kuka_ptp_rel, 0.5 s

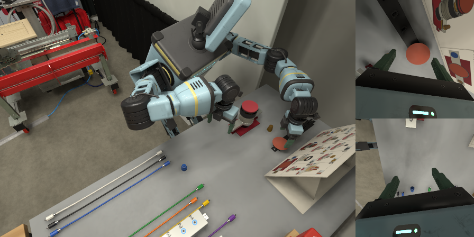R joints 155 45 -104 116 -64 89 150, 430 -190 179, 0 1 -100, 99 14 0, 86. L joints 125 5 -93 52 95 -91 -96, 638 49 61, 0 0 -100, 61 -79 -1, 93. Torso joints 357. Base. Camera 718 -681 884, -48 43 -77, 70 72 -4

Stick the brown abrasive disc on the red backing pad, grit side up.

R: PTP_REL {A1 0.65, A2 18.55, A3 0.17, A4 1.47, A5 -4.40, A6 8.94, A7 -14.31}
L: PTP_REL {A1 -1.10, A2 -1.86, A3 0.03, A4 -2.02, A5 -0.61, A6 1.01, A7 1.95}
